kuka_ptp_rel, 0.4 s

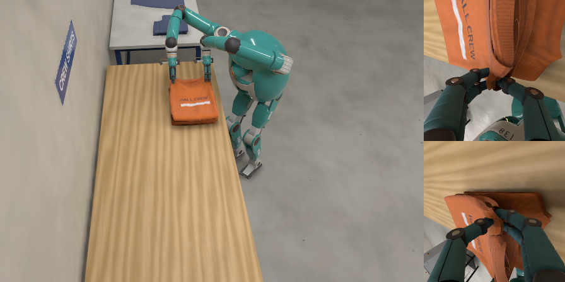R joints 92 106 -71 124 -73 48 -12, 473 -279 945, 35 39 -85, -55 -65 -52, 1, tips 0 -8 142, 12 9 145, -12 10 145. L joints 149 -1 -92 86 -70 94 -19, 309 -143 947, 35 40 -85, -54 -65 -53, 3, tips 0 9 142, 12 -12 145, -12 -10 144. Torso joints 412. Base. Camera 1715 1168 2375, -52 -46 -72, -69 73 3

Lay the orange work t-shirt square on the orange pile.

R: PTP_REL {A1 -2.43, A2 1.75, A3 -1.34, A4 0.74, A5 0.62, A6 -3.34, A7 -2.83}
R: GRIP(0.0)
L: PTP_REL {A1 -0.36, A2 -3.26, A3 -0.72, A4 -2.19, A5 -0.38, A6 -0.20, A7 0.97}
L: GRIP(0.0)
